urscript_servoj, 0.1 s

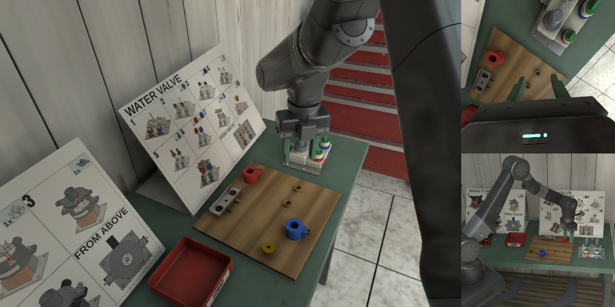R joints 11 53 72 0 55 8, 622 -172 104, 1 0 -100, -32 -95 0, 53. Torso joints 472. Camera 137 208 596, 73 -30 -62, -44 -90 -7
servoj([0.1859, 0.9186, 1.2504, 0.0003, 0.9654, 0.1439])
rq_move(133)
set_torso([0.472])

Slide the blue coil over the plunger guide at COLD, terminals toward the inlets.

servoj([0.1331, 0.8503, 1.4433, -0.0002, 0.8453, -0.0015])
